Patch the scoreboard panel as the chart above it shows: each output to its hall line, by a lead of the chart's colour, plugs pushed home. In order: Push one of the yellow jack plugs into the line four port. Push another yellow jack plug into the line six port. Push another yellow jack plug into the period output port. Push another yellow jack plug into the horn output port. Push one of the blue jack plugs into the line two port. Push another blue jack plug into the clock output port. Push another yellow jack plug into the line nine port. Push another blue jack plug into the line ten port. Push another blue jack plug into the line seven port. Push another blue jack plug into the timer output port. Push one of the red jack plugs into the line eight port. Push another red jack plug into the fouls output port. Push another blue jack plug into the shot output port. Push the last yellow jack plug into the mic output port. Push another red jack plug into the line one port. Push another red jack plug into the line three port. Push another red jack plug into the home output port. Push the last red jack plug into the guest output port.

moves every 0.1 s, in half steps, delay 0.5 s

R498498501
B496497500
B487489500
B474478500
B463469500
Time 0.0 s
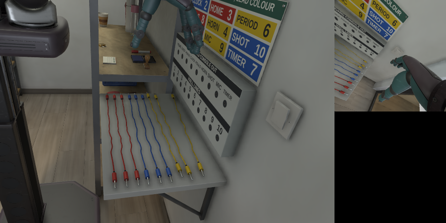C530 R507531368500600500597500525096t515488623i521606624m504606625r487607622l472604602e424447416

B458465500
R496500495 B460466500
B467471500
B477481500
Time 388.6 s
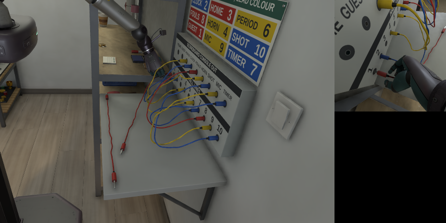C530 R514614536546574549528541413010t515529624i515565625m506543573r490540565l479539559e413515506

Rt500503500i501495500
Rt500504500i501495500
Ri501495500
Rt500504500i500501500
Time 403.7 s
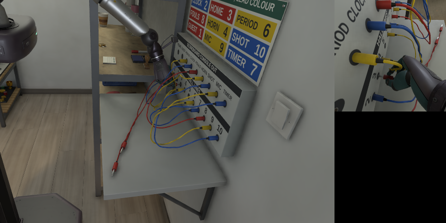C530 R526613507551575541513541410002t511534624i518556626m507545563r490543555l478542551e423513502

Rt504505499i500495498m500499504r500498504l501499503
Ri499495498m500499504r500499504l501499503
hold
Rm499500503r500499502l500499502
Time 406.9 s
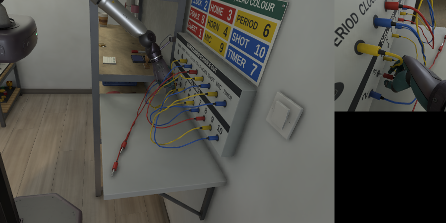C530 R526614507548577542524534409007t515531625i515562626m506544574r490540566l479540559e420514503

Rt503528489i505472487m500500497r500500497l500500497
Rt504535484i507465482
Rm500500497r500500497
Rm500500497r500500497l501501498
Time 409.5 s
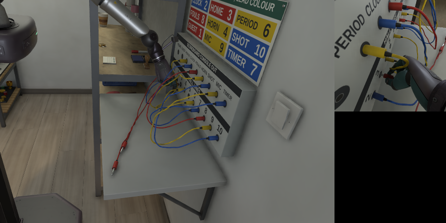C530 R528613508548577541523534409001t514535624i516558626m506545563r490542556l478542551e422515502

R493498498t501500499i500500498m500500506r500498508l501498506
R487498499t501494500i500506499m500499506r500499506l501498507
R472498494t500493500i499507500r500500503
R459498488t500494500m500500502r500500502l500499503
R463498489t500498500m500500502r500500502
Ri500500501m500500502r500500502
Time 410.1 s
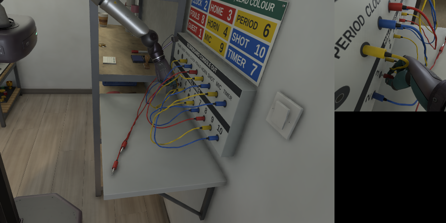C530 R528613508548577542524534409001t514535624i516559626m506544565r490542558l478542553e422515502

Ri500499500m500500502r500500502
R499498496m500500502
Rm500500502
hold
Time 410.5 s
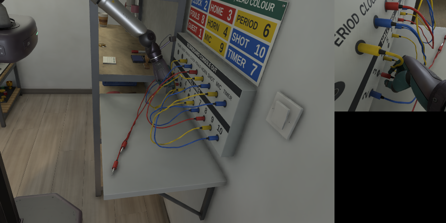C530 R523613507548577542524534409012t515528624i515566625m507544570r490541564l478539559e418512504

Rt500504500i500495500
hold
Rt500504500i501495500
Rt500504500i501495500
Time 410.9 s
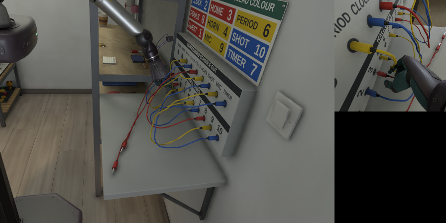C530 R522613507548577542524534409011t515528624i515565625m507543573r490541566l478539559e418512504

Ri501495500
Rt500504500i500495500
Rt500504500i500497500
Rt500504500i500500499
Rt500504500
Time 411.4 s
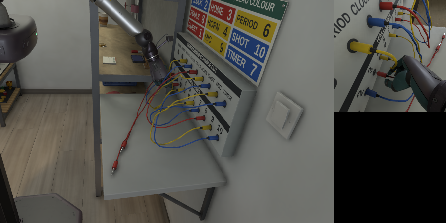C530 R522613507548577542524534409004t515532624i516560626m507543574r490541566l478539559e418512504

Rt500503499i501494498
Rt501508497i502487497m500500498r500500498l501501498
Rt501514494i503481493m500500497r500500497
R502498499t502516494i504481493m500500497l501501497
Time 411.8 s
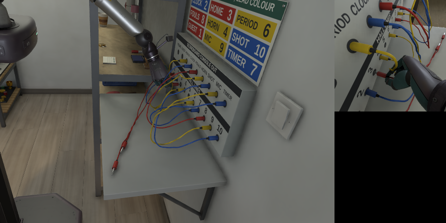C530 R522613507548577542524534409000t515537624i516556626m507543574r490541566l478539559e418512504

R510498503m500500497r500500497
R519496505m500500497r500500497l500500498
R533492513m500500497r500500497l500500498
R539494517i492490495m500500497r500500497l500500498
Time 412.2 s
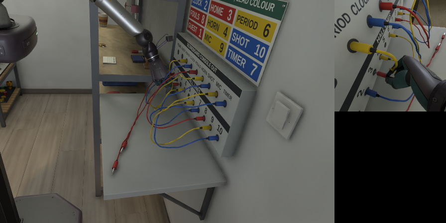C530 R522613507548577542524534409000t515538624i516555626m507544573r490541565l479539558e418512504

R534502517t501508497i492496498m500500497l500501498
R529508514t505502499i494498499m500501498r500501498
R520514514m500500501r500501500
Rl500499501
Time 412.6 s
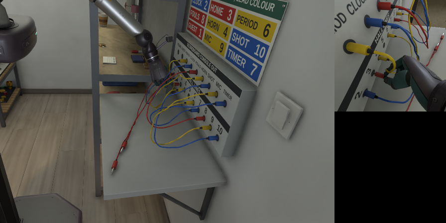C530 R522613506548577541523534409000t516536625i526548624m507544569r490541562l479540556e419513503

hold
hold
Rm500500501r500500501l501500501
R501508508t502504500
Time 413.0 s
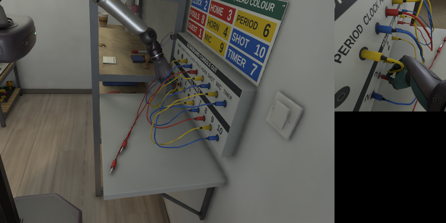C530 R527611507549577541523534409000t506541622i518550625m507544565r490541559l479541553e422513502

R499504503t502501501i500498499m500500503r500500502l500500502
R495500498t501494501i498506500m500500505r500498503l500500503
R486502497t501489501i498511500m500500506r500498504
R477508496t500489501i498512500
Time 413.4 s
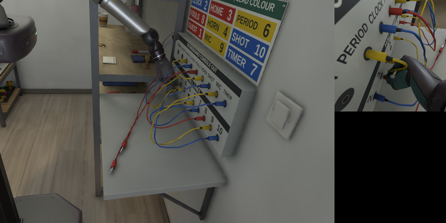C530 R528611507549577541523534409000t514540623i517552625m507544567r490541560l478540554e422514502

R468510495i499511500r500500502l500500502
R467510493t500498500
R476508494i500501500r500501501
Rl500499501
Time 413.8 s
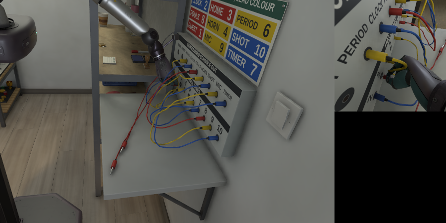C530 R528611507549577542524534409000t515537624i516555625m507543571r490540563l479540557e422513502

Ri500498500
hold
hold
Rt500504500i500496500
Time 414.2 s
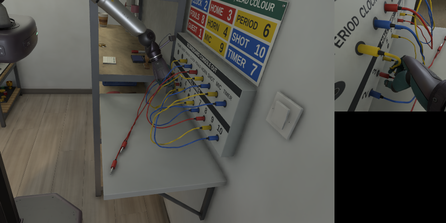C530 R524613507548577542524534409011t515529624i515567625m507544574r490540565l478540559e419513504

hold
Rt500504500i500496500
Rt500504500i501496500
Rt500504500i501496500
Rt499504500i500496500
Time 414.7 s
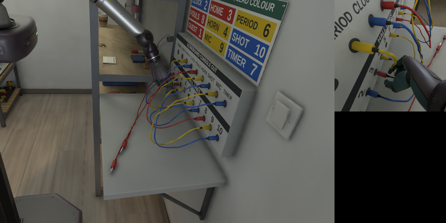C530 R523614507548577542524534409010t515529624i515565625m507544574r490540566l478539560e418513504

Rt500504500i500496500
Rt500504500i500496500
Rt500504500i500501500
Rt500505498i501495498
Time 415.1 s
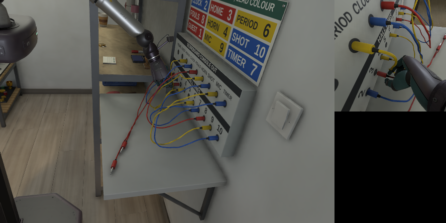C530 R523614507548577542524534409002t515534624i516559625m507544574r490540566l478539560e418513504

Rt501511496i502487496m500500497r500500498l501500498
Rt502517493i503481493r500500497
Ri504481493m500500497l501501497
R504496500i503482493m500500497r500500497
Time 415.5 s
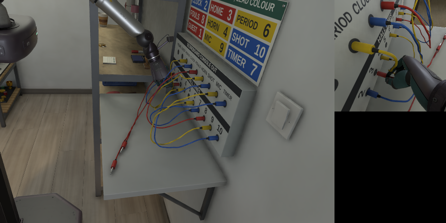C530 R523614507548577542524534409000t515538625i516557626m507544574r490540566l478539560e418513504

R511496502m500500497r500500497l501500497
R522494506m500500497l500500498
R526496505m500500497r499500497l500500498
R531494509m500500497l500500498
R532494511m500500497r500501497l500501498
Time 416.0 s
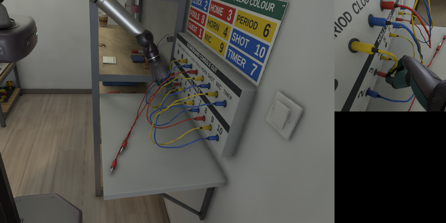C530 R522614507548577542524534409000t517539624i520555626m507544571r491540563l479540557e418513504

R527494509
Rm500500497r500501498l500501498
hold
hold
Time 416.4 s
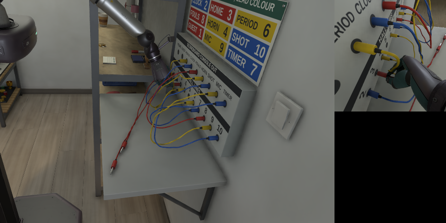C530 R525614507548577541523534409000t514540624i516556626m507544567r490540560l479540554e421514503

Rt504520492i504478490m500501499r500502499l500501499
Rt506529486i507469483m500501500e501518502
Rt506531485i507467482e488528507
Rt506531484e487538510
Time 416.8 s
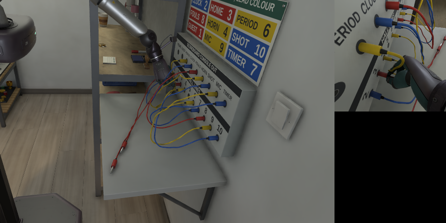C530 R526614508547578541523534409000t513540624i516556626m507544564r490541557l478541552e422515502

Rr499500500
R517492506t506527487i506472485m500500501r499500501l500500501e484530508
R508492503t504510495i503488494m500500502r500499502l501498504e482520509
R493490498t503492500i500506499m499499506r500498506l501498506
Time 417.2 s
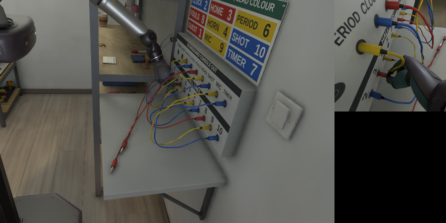C530 R526614508547578541522534409000t513540624i516555625m507545563r490543556l478542551e421516503

R477484492t502487501i499511500m499499509r500498508l501498506
R456474487499496498500t501485501i498511500r500499507
R434468489497494503500t500491501i499508501m500500505l500499502
R418458504495488504500t500497500i500502500r500500502l500500502
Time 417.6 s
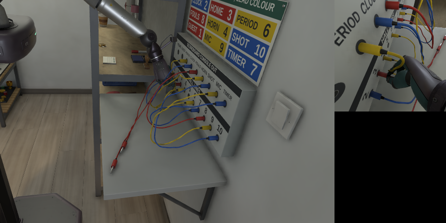C530 R526614508548578541523534409000t513540623i516555625m507545564r490542557l478541552e417521505

R410450522494480507500t500501500
R405448542491472510500i500499500
R399448555489468515500
R401454549487464516500
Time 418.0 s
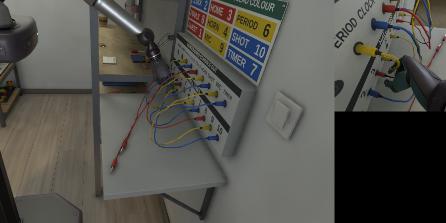C530 R520611507547578542525534409014t515526624i515567625m506544573r490540565l479539558e412515507

R409462531485462517500
R424476498483462517500
R436492463483460517500
R450504432481460516500
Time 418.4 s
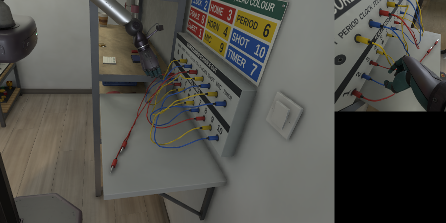C530 R504603513537582544535531412013t515527624i515567625m506544574r490540566l478539560e400503508

R458514409479460517500
R463518399476460516500
R464522392476460516500
R465522389476460516500
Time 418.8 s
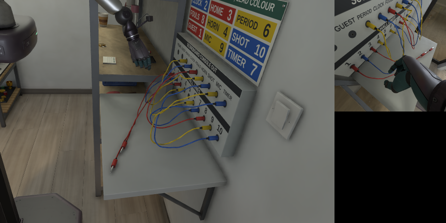C530 R490598515519589542551528419013t515527624i515567625m506544574r490540566l478539560e395491505

R468524386474462515500
R471526382471462514500
R472528380470464512500
R473530377468464511500
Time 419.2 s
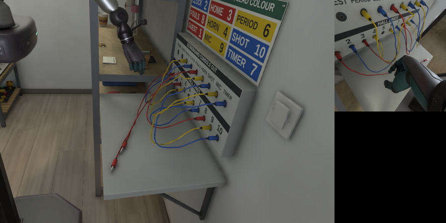C530 R483601499502594533567523430013t515527624i515567625m506544574r490540566l478539560e402481499

R475530375468466511500
R478532373465466509500
R484532371464466508500
R488536370464468506500
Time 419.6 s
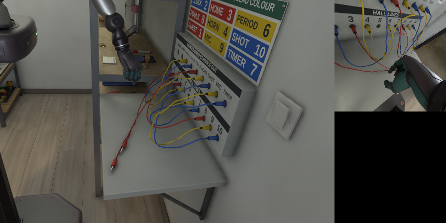C530 R477606479488598516580519443013t515527624i515567625m506544574r490540566l478539560e411477494

R491536366463470504500
R495538367463470504500
R501538366462470502500
R507540369463472499500
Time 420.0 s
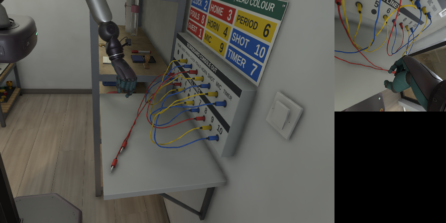C530 R473612455481598490590513458013t515527624i515567625m506544574r490540566l478539560e417482494

R510544372463472497500
R512550383463474497500
R515560400465476499500
R514568426469480497500
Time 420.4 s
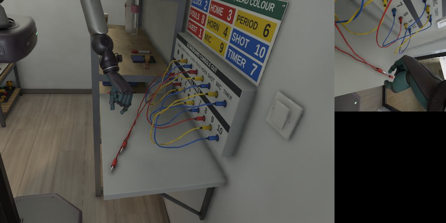C530 R473618435482593469595509471013t515527624i515567625m506544574r490540566l478539560e423495497

R513572450475484497500
R511564472481488497500
R507550484489492498500
R505532491493494498500
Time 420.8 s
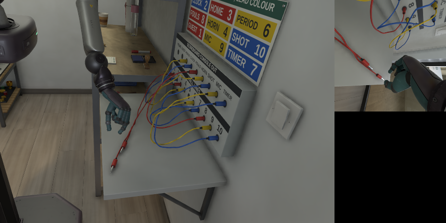C530 R475626414489585448599503484013t515527624i515567625m506544574r490540566l478539560e425521501

hold
hold
hold
hold
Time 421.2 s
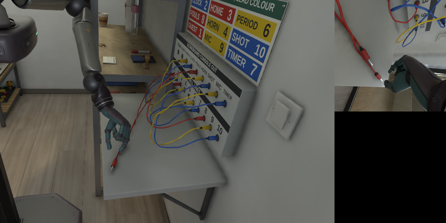C530 R477637407494577437600501492013t515527624i515567625m506544574r490540566l478539560e418543502

hold
hold
R499500498
hold
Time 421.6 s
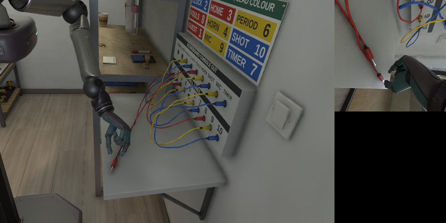C530 R478639407496576436600500494013t515527624i515567625m506544574r490540566l478539560e416547501

hold
R499500498
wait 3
Re512490497
Re522480496
Re532470494
Re536468492
R497502497e539468489
R499510492e532486488
R497524486500502500500e520512486
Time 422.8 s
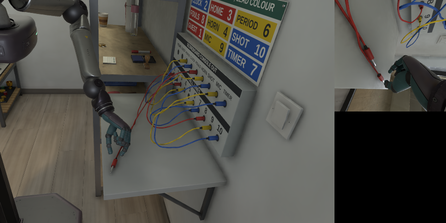C530 R478639407496576436600500494013t515527624i515567625m506544574r490540566l478539560e418546501

R498534484
R498540484
R497534488
R498526490
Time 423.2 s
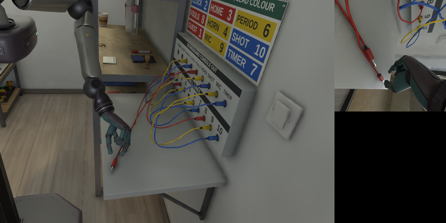C530 R478639407496577436600500494013t515527624i515567625m506544574r490540566l478539560e424541499

R498516494
hold
hold
hold
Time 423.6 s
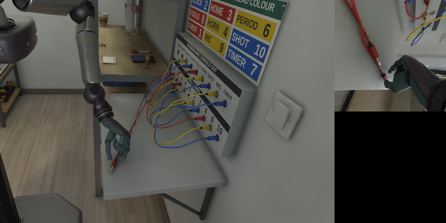C530 R478645404495576436600500493013t515527624i515567625m506544574r490540566l478539560e425547497

Rt500504500i500495500
R499502496
Rt500504500i500494500
Rt500504500i501494500
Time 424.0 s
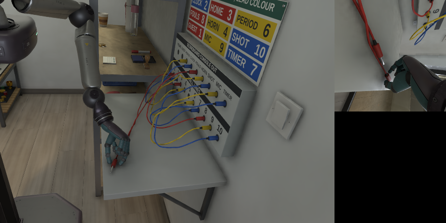C530 R478647404495576436600500493013t515527624i515567625m506544574r490540566l478539560e424549497

Ri501493499
Rt500504500i501492499
Rt500504500i501492499
Rt501505498i502491497
R497504497t502518493i504480491m500500497r500500497l501500498
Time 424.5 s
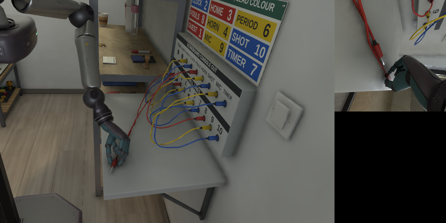C530 R478647404495576436600500493007t515531624i515564626m506544574r490540566l478539560e424549497

Rt503529487i506470485
Rt504531485i506468483m500500497r500500497l501500497
Rm500500497r500500497l501500497
Rm500500497r500500497
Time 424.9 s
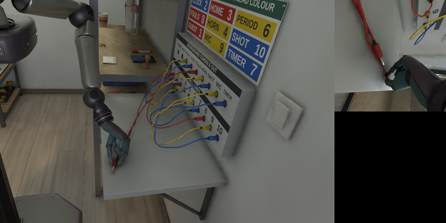C530 R478647404496576436600500493003t515534625i515560627m506544574r490540566l478539560e424549497

Rm500500497r500500497l500500498
Rm500500497r500500497l500500498
hold
R495494498m500500497r500501497l500501498
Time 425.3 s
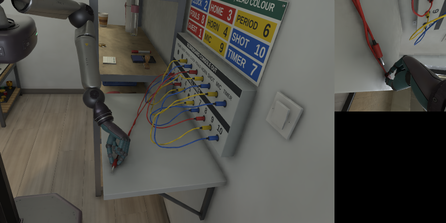C530 R478647404496576436600500493001t515536623i516559625m506544571r490540563l479539557e424549497

R493480498501498502500
R489458498501494502500m500500497l500501498
R483436500500490504500t503523491i504474489m500500497r500501498
R474418504499484509500t502515495i503482493l500501498
R463406510499476513500t502512496i502484494m500501498r499501499
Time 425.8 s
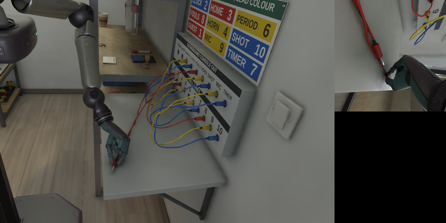C530 R478647404495576436600500493001t515536623i516559625m506544566r490540558l479540553e424549497

R456402519498468516500m500501500r499502499
R455404533497462519500t502516495i501483494
R455412550495460519500t502519493i503480492r500501500
R457420566493458520500t503523491i504477490
